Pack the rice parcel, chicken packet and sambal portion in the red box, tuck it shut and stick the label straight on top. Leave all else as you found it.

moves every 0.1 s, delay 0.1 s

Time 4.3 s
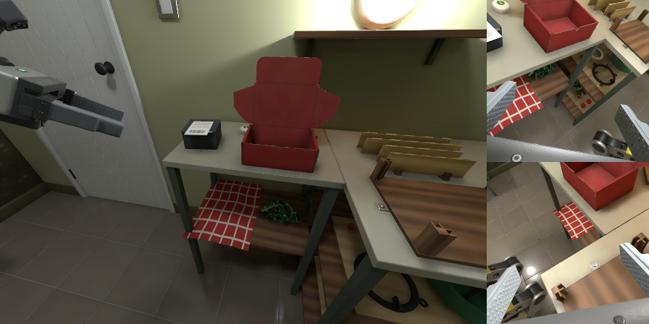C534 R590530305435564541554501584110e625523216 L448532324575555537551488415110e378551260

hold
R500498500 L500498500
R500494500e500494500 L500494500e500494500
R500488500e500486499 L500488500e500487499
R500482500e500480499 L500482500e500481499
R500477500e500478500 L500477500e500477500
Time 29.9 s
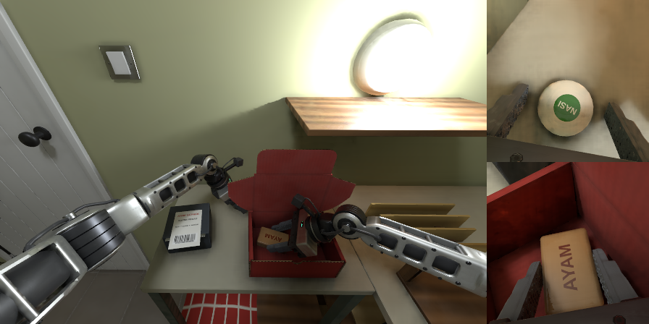C534 R520622327431568524533500594054e611574266 L498624365547587516532500405085e435571294

R500501500499500499509
R500500500500500500500
hold
hold
L500500500500500500491
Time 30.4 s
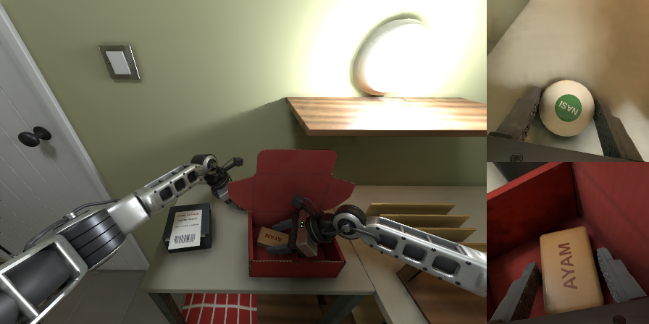C534 R520623327431569524533500594063e611574266 L498624365547587516532500405059e435571294

R500498500
R501489500
R502479500 L500498499
R503468499 L498489498
R505461496497501501500 L494479496500501500500
R516464486489504505500 L487469490499502501500
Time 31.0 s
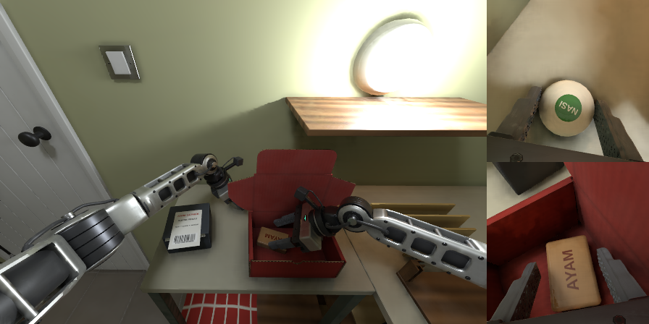C534 R521614327432569524533500594063e613570266 L498622365547587516532500405058e434571294

R527471475481508510500 L480462482498502501500
R535478472475515514500 L475462476499502501500
R539483475473521516500 L471467471499503501500
R542485484475526516500 L470472466498503501500
R543485493478530515500 L473475462497503501500
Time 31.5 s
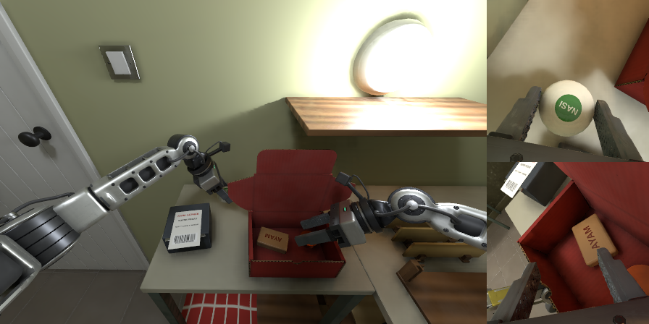C534 R536599315423561517549540578063e625554252 L486604355546588514529500404059e416567291

R544486502482532514500 L483479458498504501500
R544487509485533512500 L496483455499504501500
R548490516488535510500e498465477 L515489457500503501500
R551491521490537508500e497477478 L532496462
R552493526494538505500 L543501468500502501500
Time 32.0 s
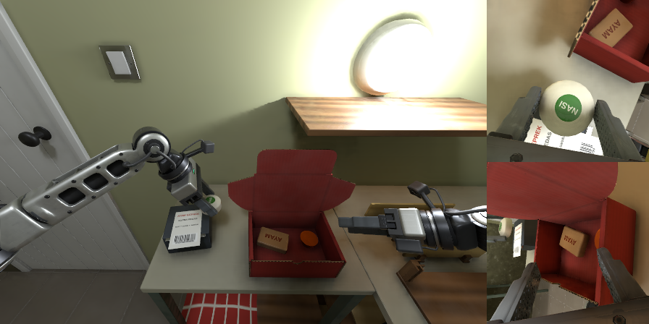C534 R561591317428552547566572522063e628526236 L481593332545589510524500403058e402565284

R550496530497537503500 L546502475500503503500
R543495538500535503500 L548502482500504504500
R535493545502534505500 L550502487500505504500e545502520
R523497545499534513500 L551502491500505505500
R511502541495532523500 L551502494499505506500
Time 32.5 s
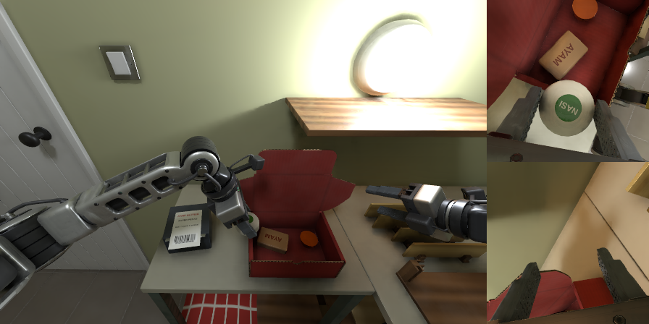C534 R586588336469549581557578474063e628526233 L506594319540591508517501402058e420567293

R496507536490526529500 L550503497499506506500
R485511531487519532500 L547505497499506506500
R488515530484517531500 L536507498499505506500
R497517531480518529500 L523508499500505505500
R501522525474516527500 L511506500
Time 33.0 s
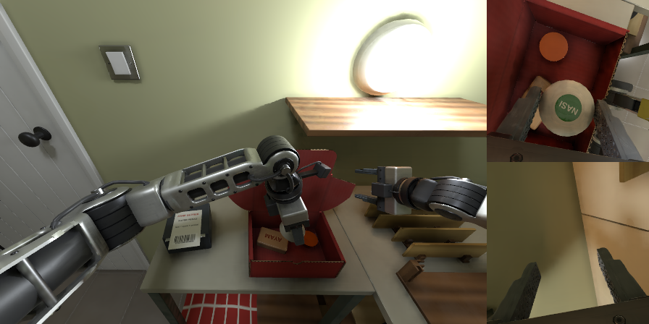C534 R586593355482556581493582442063e627546247 L532597317529596502507500400058e448562299

R502527516469512525500
R495528506466504524500 L500500500500500500500
R489525498467494522500
R494513496475486515500
R505502497482481509500
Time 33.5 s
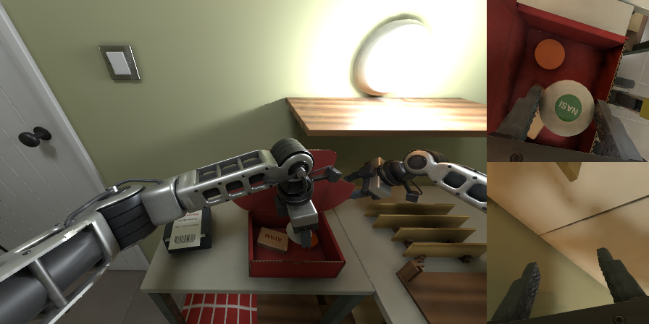C534 R585607362459581543457525413063e617559267 L535598316527596501504500400058e452561299

R509485495488479509500
R508467490493479514500 L500499500
R504463488498483516500
R497471490500490515500
R496484494500495510500
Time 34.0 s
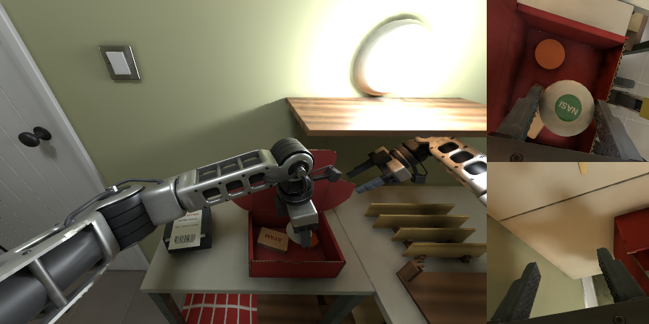C534 R587596359431572507490501400063e606556285 L535598316527596501504500400058e452561299

R498494497
hold
hold
hold
hold
L502510500
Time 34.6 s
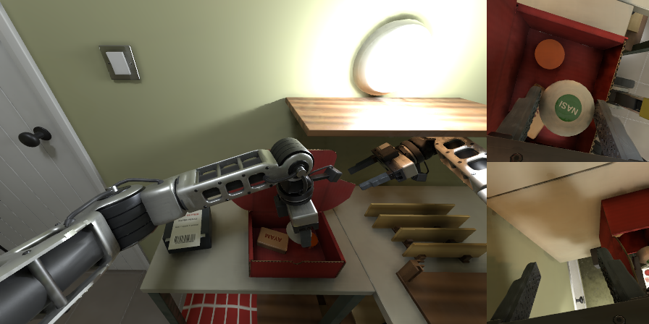C534 R586591357425566504495500400063e605556286 L535598316527596501504500400058e452561299

L504522500
L506532500
L507537501
L507538501
L506536500
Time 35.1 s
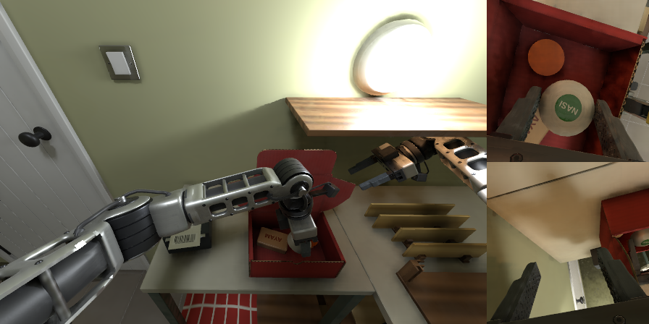C534 R586591357425566504495500400063e605556286 L537611317526596501504500400058e454566296

L503527500
L500516500
L499507500
hold
hold
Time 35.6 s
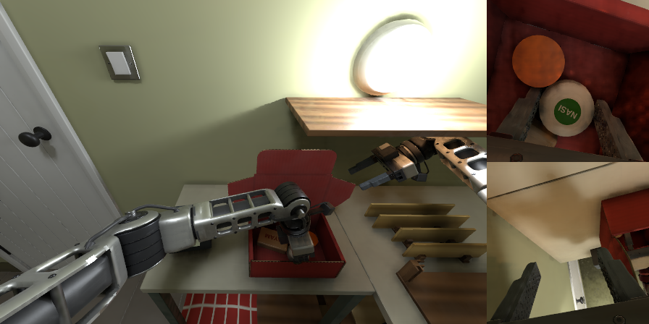C534 R586591357425566504495500400063e605556286 L539624317527596501504500400058e455571294

hold
L499500500500501500510
L500500500500501500509
hold
hold
